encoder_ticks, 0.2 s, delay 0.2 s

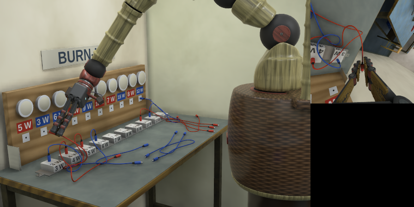R joints 3 50 19 75 73 42 -70, 797 137 946, 32 63 -71, -23 78 58, 10. Torso joints 335. Base. Camera 238 1284 1309, 17 -96 -22, -98 -17 -3
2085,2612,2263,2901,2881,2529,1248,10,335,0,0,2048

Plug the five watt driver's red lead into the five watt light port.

2171,2815,2226,2721,3078,2719,1420,0,335,0,0,2048
